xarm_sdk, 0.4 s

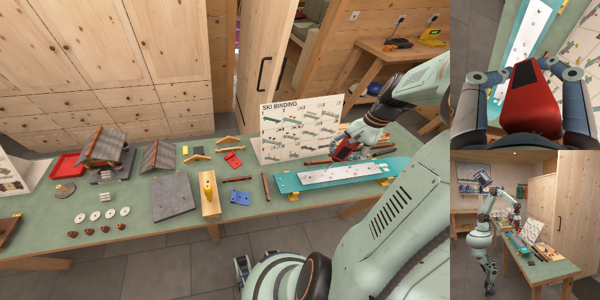R 337 -303 206, -1 1 -100, 100 -6 -1, 40, tips 0 -27 144, 36 7 146, -7 19 143. Base. Head -9 52. Camera 47 198 678, 61 -9 -78, -15 -99 0
arm.set_servo_cartesian([337.5, -303.0, 206.0, -179.2, -0.7, 86.5])
arm.set_gripper_position(241)
arm.move_thumb(0.0, -27.1, 144.5)
arm.move_index(36.4, 7.3, 145.8)
arm.move_middle(-7.1, 19.0, 142.6)
base.move(0.0, 0.0, 0.0)
head.move(-8.6, 51.6)

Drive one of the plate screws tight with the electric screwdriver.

arm.set_servo_cartesian([338.8, -301.6, 208.1, -179.8, -1.2, 91.2])
arm.set_gripper_position(148)
arm.move_thumb(1.0, 12.9, 118.1)
arm.move_index(-26.3, -11.0, 90.9)
arm.move_middle(13.2, -22.4, 111.9)
base.move(0.0, -0.1, 0.0)
